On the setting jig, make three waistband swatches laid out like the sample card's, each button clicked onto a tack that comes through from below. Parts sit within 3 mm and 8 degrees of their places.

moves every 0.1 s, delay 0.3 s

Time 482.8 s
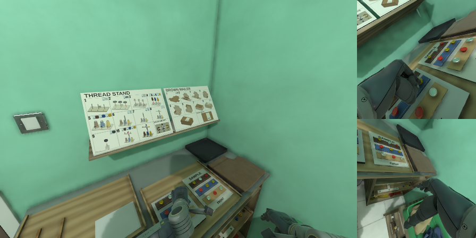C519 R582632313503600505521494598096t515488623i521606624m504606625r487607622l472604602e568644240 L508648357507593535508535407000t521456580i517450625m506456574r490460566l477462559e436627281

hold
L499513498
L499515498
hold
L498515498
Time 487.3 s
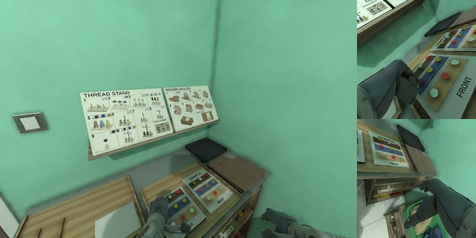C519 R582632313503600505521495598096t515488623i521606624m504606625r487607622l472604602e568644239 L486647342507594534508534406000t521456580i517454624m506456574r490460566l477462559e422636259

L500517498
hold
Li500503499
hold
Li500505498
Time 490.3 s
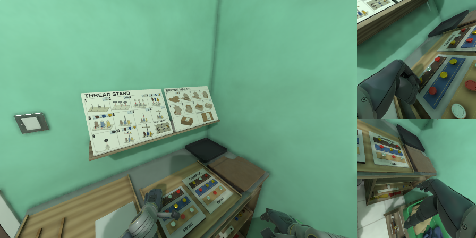C519 R582632313503600505521494598096t515488623i521606624m504606625r487607622l472604602e568644241 L478648354507593536508536407000t521456580i517450625m506456574r490460566l477462559e419634262

L499498503
L505491508i500501500e499490520
L515489512i500499500e504487527
L522492513e510487528
L524496514
L519501511
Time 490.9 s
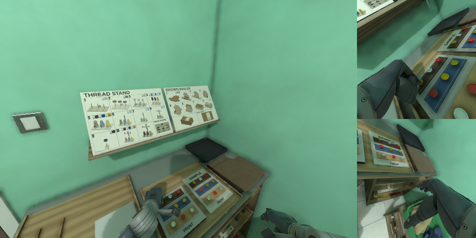C519 R582632313503600505521495598096t515488623i521606624m504606625r487607622l472604602e568643239 L479646355507594534508533406000t521456580i517454624m506456574r490460566l477462559e419632265

L508506505i500498501
L501508500
L499508498
L499507497
L499509497i499499500
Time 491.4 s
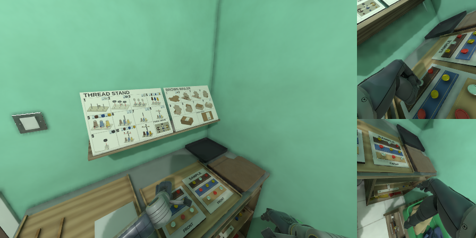C519 R582632312503600505521495598096t515488623i521606624m504606625r487607622l472604602e568643239 L489645361506594533508533406000t521456580i518454624m506456574r490460566l477462559e424628276

L499512498
L498515498
L498516498i499498501
hold
L498516498
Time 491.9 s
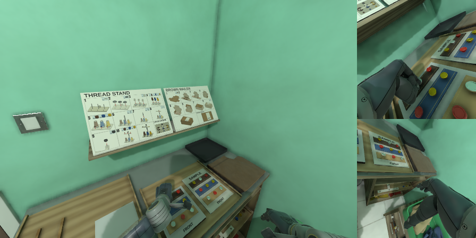C519 R582632313503600505521494598096t515488623i521606624m504606625r487607622l472604602e568644240 L489647361507593535507534406000t521456580i517452624m506456574r490460566l477462559e424629274

hold
Li500501500
Li500502499
Li500503499
L498512500
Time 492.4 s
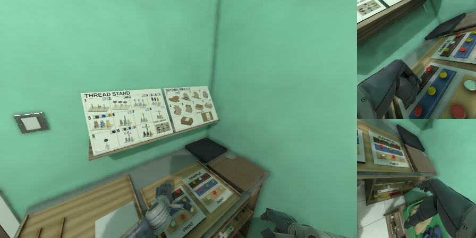C519 R582632313503600505521494598096t515488623i521606624m504606625r487607622l472604602e568644241 L489648361507593536507536407000t521456580i517449625m506456574r490460566l477462559e424630274

L498501502i501508497
L502493506i501507498e501490514
L512490511i501507498e507486521
L521490513i500500501
L524495514i500498501
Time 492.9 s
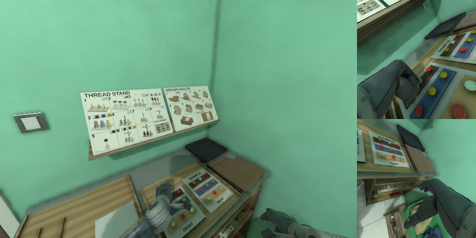C519 R582632313503600505521494598096t515488623i521606624m504606625r487607622l472604602e568644240 L489647361507594535508534406000t521456580i517450625m506456574r490460566l477462559e425629274

L520500512
L510505506
L502507501
L499508498
L499507497
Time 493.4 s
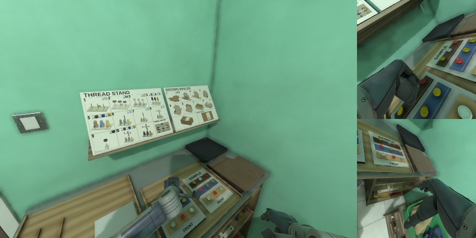C519 R582632312503600505521494598096t515488623i521606624m504606625r487607622l472604602e568643239 L499645368506594533508533406000t521456580i518453624m506456574r490460566l477462559e432623284

L499509497i499499500
L499512497
L499515497
L498517498i500499500
L498517498
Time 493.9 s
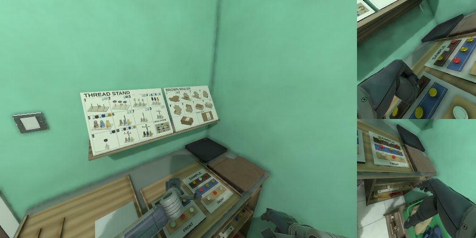C519 R582632313503600505521494598096t515488623i521606624m504606625r487607622l472604602e568644240 L500647369507594535508534406000t521456580i517452625m506456574r490460566l477462559e433624284

Li500499500
Li500503499
Li500505499
Li501505499
hold
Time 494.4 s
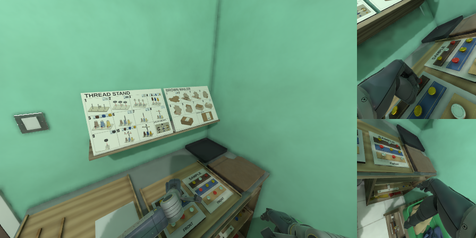C519 R582632313503600505521494598096t515488623i521606624m504606625r487607622l472604602e568644241 L500647369507593536507536407000t521456580i517448626m506456574r490460566l477462559e432625284

Li501507498
Li501507497
Li501508497
hold
Li501505498
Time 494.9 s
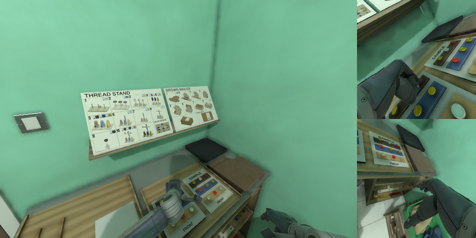C519 R582632313503600505521494598096t515488623i521606624m504606625r487607622l472604602e568644241 L500648369507593536507536407000t521456580i517449626m506456574r490460566l477462559e432625283

Li501505498
hold
Li501504498
hold
L498509499i501509496
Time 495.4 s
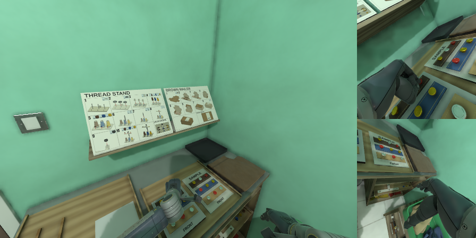C519 R582632313503600505521494598096t515488623i521606624m504606625r487607622l472604602e568644240 L500647369507593536508536407000t521456580i517450625m506456574r490460566l477462559e432625283

L499494499i501510496e499493506
L498476498i502511496e498488511
L497455496i500503500e497485513
L493449490i499495503e495485512
L487451485i499494503e492487508
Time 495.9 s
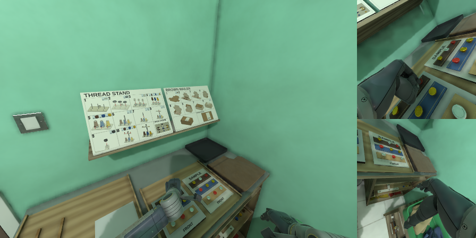C519 R582632313503600505521495598096t515488623i521606624m504606625r487607622l472604602e568644240 L499647368507594534508533406000t521456580i518455623m506456574r490460566l477462559e432623284

L479461478e486494500
L472475470i500498501e480504490
L468487466e478511482
L467496464e478515475
L471500468
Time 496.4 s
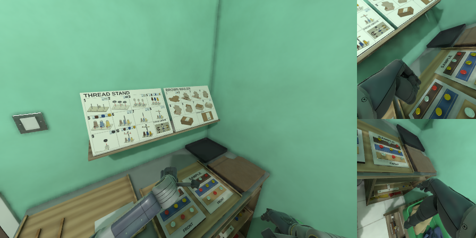C519 R582632312503600505521494598096t515488623i521606624m504606625r487607622l472604602e568644239 L494623361507594534508533406000t521456580i518454624m506456574r490460566l477462559e428617288

L478501475
L486500485
L494500493
L499501498
hold
